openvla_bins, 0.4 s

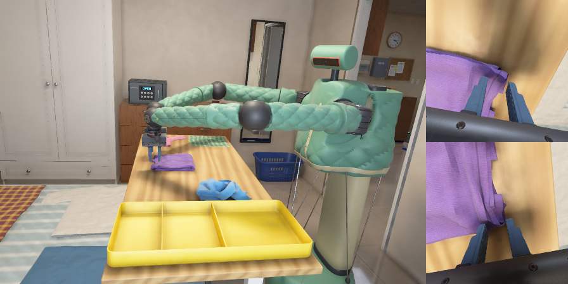R -302 41 1539, -2 98 18, -99 1 -16, 30. L -280 80 1401, -5 93 36, -99 1 -15, 30. Base. Camera 546, 7 -96 -28

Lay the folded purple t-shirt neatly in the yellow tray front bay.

131 135 124 126 129 125 130 129 133 132 135 129 125 130 128 128 128
